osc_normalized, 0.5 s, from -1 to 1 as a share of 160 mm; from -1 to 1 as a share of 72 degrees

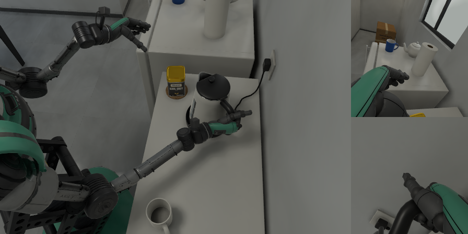R 683 -268 173, 91 40 10, 41 -91 -4, 0, tips 65 96 79, 21 33 66, 5 36 56, -12 37 58, -30 53 70. L 553 92 306, 64 -51 -58, -62 -78 -1, 96, tips 15 13 123, 21 -106 124, 4 -106 125, -13 -107 122, -27 -101 104. Camera 207 -585 927, 30 46 -84, 80 -60 -4

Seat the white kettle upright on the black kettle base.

[-0.004, -0.001, -0.017, -0.033, -0.019, 0.000, 1.00, 0.000, 0.000, 0.000, -0.004, -0.003, 0.037, 0.000, -0.010, 0.029, 0.000, -0.002, 0.036, -0.001, 0.000, 0.009, 0.000, 0.001, 0.000, 0.000, 0.000, 0.000, -1.00, 0.000, 0.000, 0.000, 0.000, 0.000, 0.000, 0.000, 0.000, 0.000, 0.000, 0.000, 0.000, 0.000, 0.000, 0.000]
